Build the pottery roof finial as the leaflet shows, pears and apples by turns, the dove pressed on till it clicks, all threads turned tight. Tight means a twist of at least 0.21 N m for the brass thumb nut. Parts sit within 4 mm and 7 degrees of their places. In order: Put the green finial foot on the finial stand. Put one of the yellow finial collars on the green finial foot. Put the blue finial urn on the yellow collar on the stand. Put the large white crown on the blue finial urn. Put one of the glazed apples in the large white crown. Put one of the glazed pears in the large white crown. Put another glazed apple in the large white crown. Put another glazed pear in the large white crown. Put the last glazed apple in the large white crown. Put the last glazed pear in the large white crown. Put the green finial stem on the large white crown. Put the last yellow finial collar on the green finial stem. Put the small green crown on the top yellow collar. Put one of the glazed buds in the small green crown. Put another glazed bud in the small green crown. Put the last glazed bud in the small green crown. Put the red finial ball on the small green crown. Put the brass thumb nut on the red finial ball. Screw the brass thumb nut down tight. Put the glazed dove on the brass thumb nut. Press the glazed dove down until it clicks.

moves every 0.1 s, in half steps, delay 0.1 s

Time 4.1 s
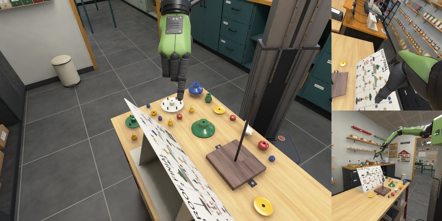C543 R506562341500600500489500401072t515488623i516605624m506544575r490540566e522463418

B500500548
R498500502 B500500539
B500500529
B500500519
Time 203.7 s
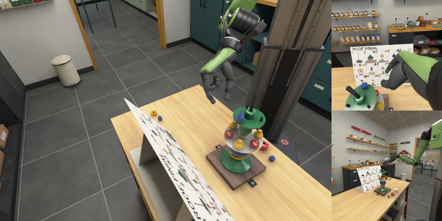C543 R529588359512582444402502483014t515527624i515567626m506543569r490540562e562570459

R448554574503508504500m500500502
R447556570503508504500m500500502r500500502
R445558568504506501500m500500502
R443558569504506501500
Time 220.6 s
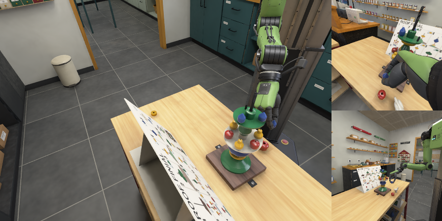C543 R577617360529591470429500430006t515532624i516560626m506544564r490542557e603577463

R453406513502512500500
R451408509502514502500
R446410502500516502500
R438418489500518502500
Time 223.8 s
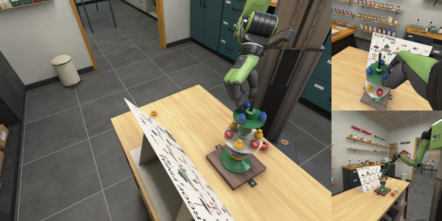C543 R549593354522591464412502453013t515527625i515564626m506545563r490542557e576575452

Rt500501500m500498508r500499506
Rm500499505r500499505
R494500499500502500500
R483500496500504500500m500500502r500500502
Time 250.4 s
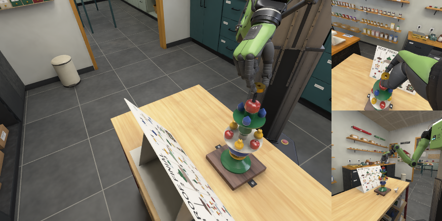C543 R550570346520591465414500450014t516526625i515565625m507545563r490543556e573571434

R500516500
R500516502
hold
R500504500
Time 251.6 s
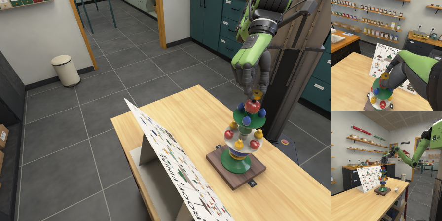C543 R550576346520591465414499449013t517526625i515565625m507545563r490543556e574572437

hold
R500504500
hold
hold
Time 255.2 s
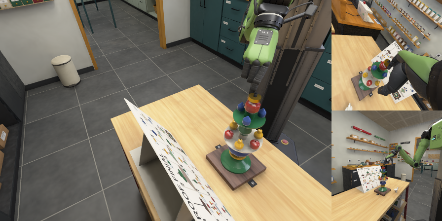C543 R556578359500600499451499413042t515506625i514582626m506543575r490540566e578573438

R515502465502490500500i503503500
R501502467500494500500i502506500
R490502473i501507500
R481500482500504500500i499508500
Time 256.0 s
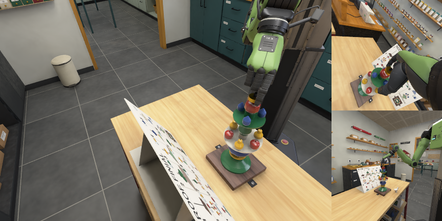C543 R554578351500600500452500413047t515506625i518591625m506543575r490540566e578572432

R488500530500510500500i497497500
R500498528i498495500
R511500523i499495500
R520500515500496500500i500494500
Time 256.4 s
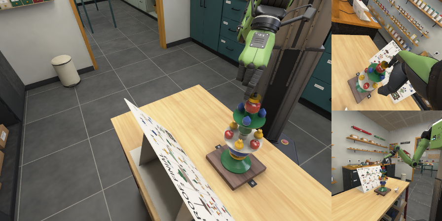C543 R551578357500600500447500415047t515506625i514592625m506543575r490540566e576572436

R525500508500490500500i501493501
R530500500500488500500i503493501
R532500485500486500500i503495501
R530500471500486500500i503498501
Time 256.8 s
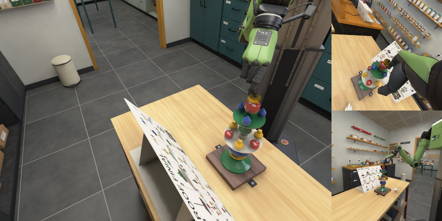C543 R555578359500600500451500413043t515506625i513583625m506543575r490540566e578573438

R519500465500488500500i503503501
R503502465i502506500
R488502473500500500500i501508500
R479500483500504500500i500507500
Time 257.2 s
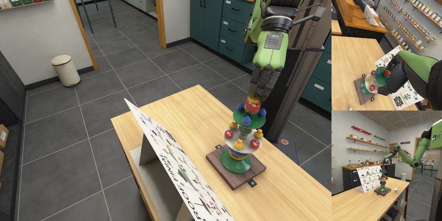C543 R558578353500600500457500410042t515506625i517583626m506543575r490540566e581573434

R475500493500508500500i499507500
R472500502500512500500i499506499
R469500512500514500500i498503499
R473500522500512500500
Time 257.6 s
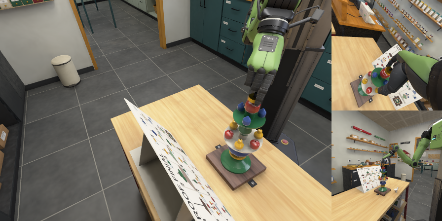C543 R554578351500600500451500413047t515506625i518592625m506543575r490540566e578572432

R486500528500510500500i498497500
R500500528i497495500
R512500525500500500500i498495500
R521500517500496500500i499493501
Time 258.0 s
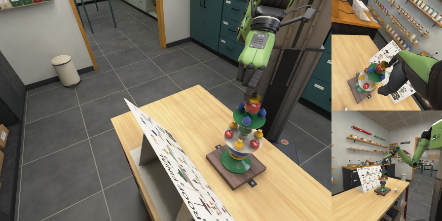C543 R551579357500600500446500416047t515506625i514592625m506543575r490540566e576572436

R527500506500490500500i501494501
R530500498500488500500t500501500i502493501
R532500485500486500500
R530500471500486500500i503498500
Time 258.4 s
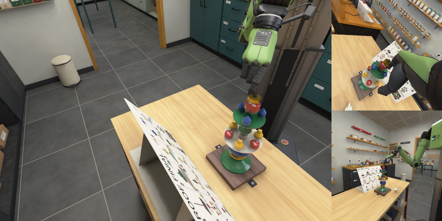C543 R555579359500600499451500413043t515506625i513583625m506543575r490540566e578573438

R519500465500488500500i503503500
R503502465i503506500
R488502473500498500500i501509500
R479500483500504500500i500506500
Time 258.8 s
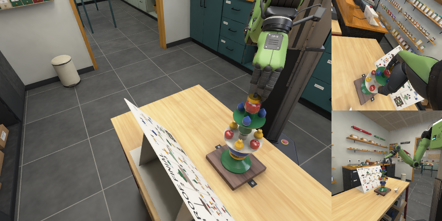C543 R558579353500600500457500410042t515507625i517583625m506543575r490540566e581573434

R475500493500510500500i499507500
R472500502500512500500
R469500512500512500500i498503500
R473500522500512500500i498499500
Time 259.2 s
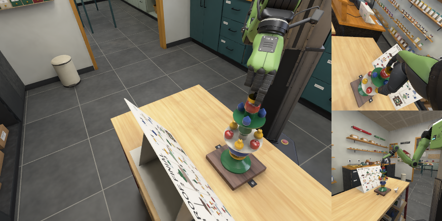C543 R554579351500600500452500413046t515507625i518592625m506543575r490540566e578572432

R486500528500510500500i497497500
R498500531500506500500i497494500
R512498525500500500500i498495500
R519498518500496500500i500494500
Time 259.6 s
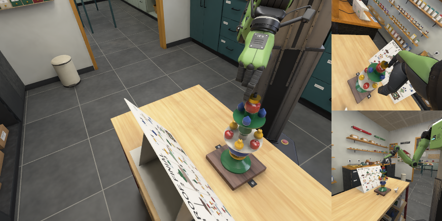C543 R551579357500600500446500416046t515507625i514590625m506543575r490540566e576572436

R515500508i501495500
hold
Ri502496501
R504500497i503497501
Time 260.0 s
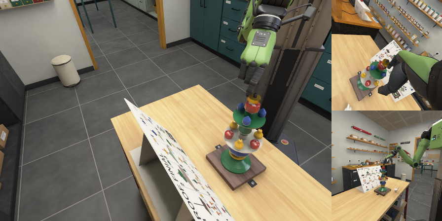C543 R553579359500600500448500415044t515506625i513587625m506543575r490540566e577573438

R506500497500498500500
R514500496500494500500
R525502492500488500500i503500500
R528502484500486500500i503502500
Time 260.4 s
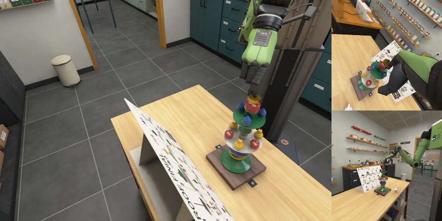C543 R554579359500600500450500414042t515507625i514583625m506543575r490540566e577573438

R525500474500486500500i503505500
R514500468500490500500i502507500
R501502467i501508500
R488502473500500500500i500510500
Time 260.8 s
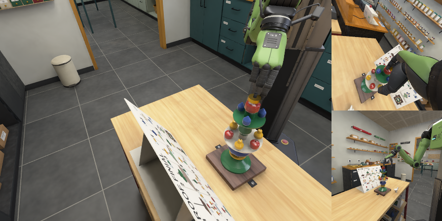C543 R559579355500600500457500410041t515507625i518582626m506543575r490540566e581573435

R479500481500504500500i499507500
R475498492500508500500i499503500
R474500502500512500500
R473500512500512500500i498500500
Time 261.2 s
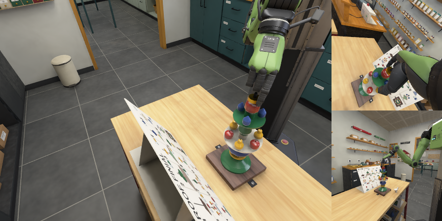C543 R555579351500600500453500412046t515507625i518591626m506543575r490540566e579572432

R477500521500512500500i498498500
R486500528500510500500i497495500
R496500531i497493500
R510500527i497492500
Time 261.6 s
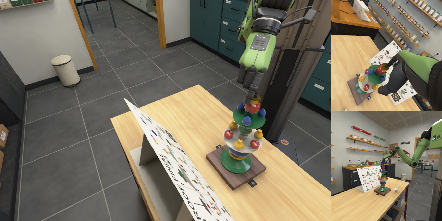C543 R551579355500600500447500415047t515507625i516593625m506543575r490540566e576572435

R519500520500496500500i499492500
R527500508500490500500i500492500
R532500497500488500500i502493500
R532500485500486500500
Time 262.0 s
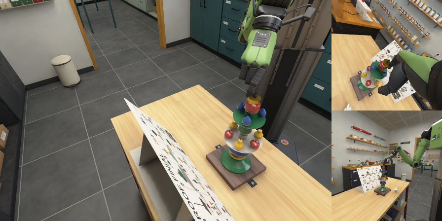C543 R554579359500600500450500414043t515506625i513584625m506543575r490540566e577573438

R527500474500486500500i502501501
R516502467500490500500i502504501
R501502467i502507501
R490502473i501509500
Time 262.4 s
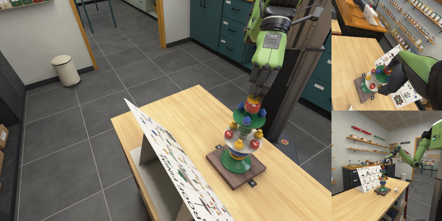C543 R559579354500600500457500410039t515507625i515578625m506543575r490540566e581573435

R481500480500504500500i500511500
R472500490500508500500i499511499
R468500501500512500500i498510499
R469500512500514500500
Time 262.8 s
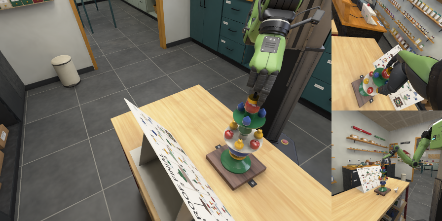C543 R555579351500600500454500411045t515507625i517590625m506543575r490540566e580572432

R475500522500512500500i498501500
R488500528500508500500i498498500
R500500528500506500500i499496500
R511500523500500500500i500495501
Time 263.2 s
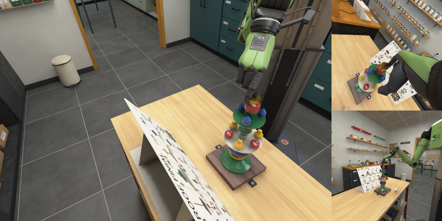C543 R551579356500600500447500415047t515507625i514592625m506543575r490540566e576572435

R520500515500496500500i501494501
R527500506500490500500i502494501
R532500497500488500500i503493501
R532500485500486500500i504494501
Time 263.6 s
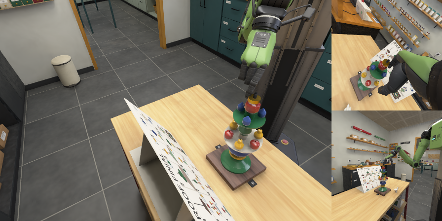C543 R553579359500600500449500414045t515506625i512589625m506543575r490540566e577573439

R534502471500486500500i504497501
R523502462502488500500i504502500
R507502463i503506500
R490502471500498500500i501507500
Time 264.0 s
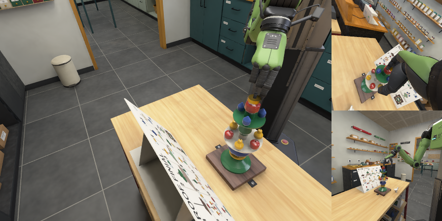C543 R559579354500600500456500410041t515507625i517581626m506543575r490540566e581573435

R480500485500504500500i500506500
R475498495500508500500i498503500
R474498502498512500500i497503499
R471500512498512500500i495502499
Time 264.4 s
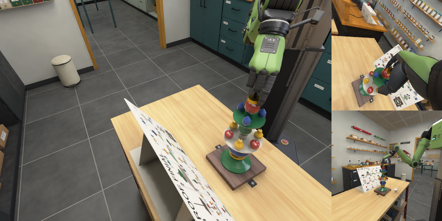C543 R555579351500600500454500411043t515507625i519587626m506543575r490540566e579572432

R469500521500512500500
R466500517500512500500i494498500
R476500503500508500500i497495500
R500500484500498500500i500498500
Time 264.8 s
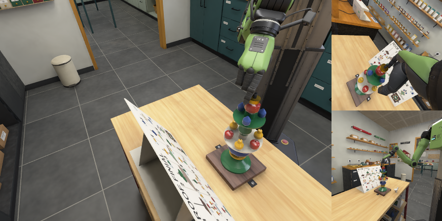C543 R549579353500600500447500415045t515507625i514589625m506543575r490540566e575572434

R518498471500490500500
R517500477500490500500i502500500
hold
hold
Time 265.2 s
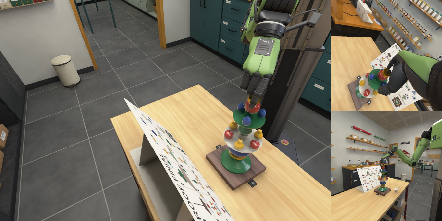C543 R552579349500600500451500413044t515507625i515587625m506543575r490540566e577571431

R500498502
hold
hold
hold
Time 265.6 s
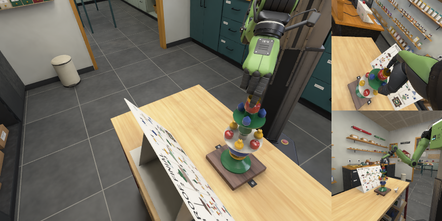C543 R552579349500600500451500413044t515507625i515587625m506543575r490540566e577571431

hold
hold
R500500498503494504500t500507500i500491500
R499502496505486509500t500510500i500487500
